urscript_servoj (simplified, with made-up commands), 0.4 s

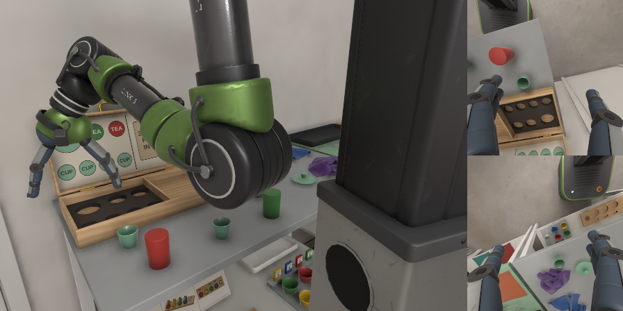R joints 33 -16 131 -32 -90 -130, 299 -431 1053, 0 0 -100, 0 100 0, 126, tips 0 -75 146, 12 74 147, -12 74 147. L joints 30 -17 131 -34 -91 -128, 299 420 1053, 0 0 -100, 0 100 0, 126, tips 0 75 145, 12 -74 147, -12 -74 147. Torso joints 798. Base. Camera -302 299 1290, 90 -30 -32, -33 -95 -1
right: servoj([0.5730, -0.2813, 2.2791, -0.5671, -1.5716, -2.2711])
right: rq_move(0)
right: set_thumb([0.000, -0.075, 0.146])
right: set_index([0.012, 0.074, 0.147])
right: set_middle([-0.012, 0.074, 0.147])
left: servoj([0.5309, -0.3008, 2.2945, -0.5860, -1.5851, -2.2364])
left: rq_move(0)
left: set_thumb([0.000, 0.075, 0.145])
left: set_index([0.012, -0.074, 0.147])
left: set_middle([-0.012, -0.074, 0.147])
set_torso([0.798])
set_base([0.000, 0.000, 0.0000])

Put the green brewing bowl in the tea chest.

right: servoj([0.5823, -0.2761, 2.2715, -0.5613, -1.5671, -2.2772])
left: servoj([0.5207, -0.3047, 2.2994, -0.5923, -1.5899, -2.2294])
set_base([0.015, -0.041, 0.1168])
